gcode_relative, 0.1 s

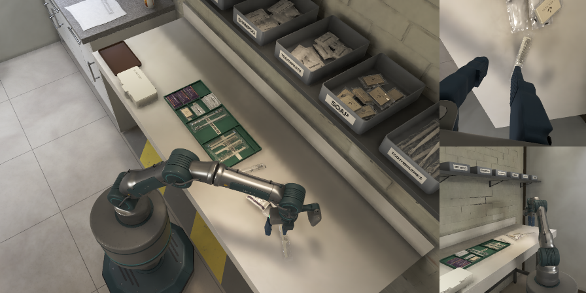R 442 -504 110, 2 -1 -100, 87 -50 2, 46. Base. Camera -61 -843 1422, 32 49 -81, 84 -55 0

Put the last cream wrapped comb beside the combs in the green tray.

G91 G1 X10.1 Y-5.6 Z-16.8 A-0.6 B-1.1 C0.0 S44.3
